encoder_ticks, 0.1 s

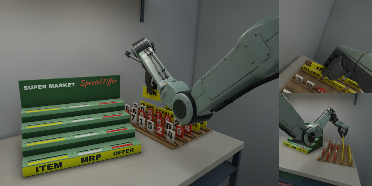R joints -8 39 82 -37 -97 69, 788 -20 137, 24 1 -97, 35 -93 8, 0, tips 19 47 148, 22 66 150, 8 53 77, -13 50 69. Torso joints 633. Base. Camera -169 424 416, 90 -35 -27, -36 -93 3
1955,2497,2986,1622,949,2829,0,19,47,148,22,66,150,8,53,77,-13,50,69,633,0,0,2048

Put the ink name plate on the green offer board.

1927,2454,3113,1630,901,2750,0,21,60,143,24,51,145,8,53,76,-14,51,68,633,0,0,2048
